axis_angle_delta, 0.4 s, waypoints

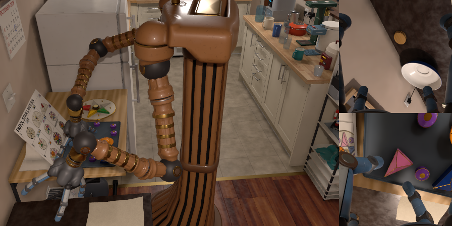R 537 165 88, 10 1 -99, -94 34 -9, 58, tips 0 -44 179, 146 0 158, 0 34 180, -146 0 157. L 414 627 245, 52 12 -85, -69 -53 -50, 195, tips 0 110 179, 110 0 179, 0 -110 179, -110 0 179. Base. Camera -169 1426 1192, 13 -83 -55, -99 -16 0

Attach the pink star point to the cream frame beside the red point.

right position: 0.0 0.3 -2.3; rotation: -0.18 0.88 0.43 6.5; gripper: 4.1; thumb: 0.0 1.0 -0.1; index: -0.3 0.0 0.2; middle: 0.0 -0.6 -0.2; ring: 0.2 0.0 0.2
left position: 0.0 0.0 0.0; ring: 0.0 0.0 0.0
base: 0.0 0.0 0.0
